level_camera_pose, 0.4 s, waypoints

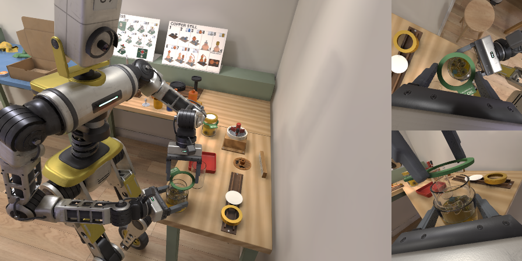R -4 689 577, 82 18 54, 55 1 -84, 80. L 7 605 584, -1 94 -34, -100 0 3, 87. Base. Camera 735, 5 57 82, 100 -9 0
R499672394582518554555501416080 L502651396499594466400500503087 B500500500

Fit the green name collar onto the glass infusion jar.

R499672394582517554555500416077 L498653394497594466400500508084
